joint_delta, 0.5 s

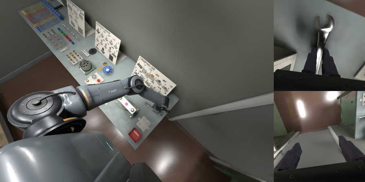R joints 4 136 -4 108 -73 44 112, 355 -504 611, 0 0 -100, 0 100 0, 94. L joints 62 -4 -124 50 -49 -4 -110, 441 17 15, 0 0 -100, -99 -15 0, 18. Torso joints 684. Base. Head 45 69. Camera 200 39 931, 26 26 -93, 71 -71 0

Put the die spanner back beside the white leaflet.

L501500500501500500501512 B500500500 E499500
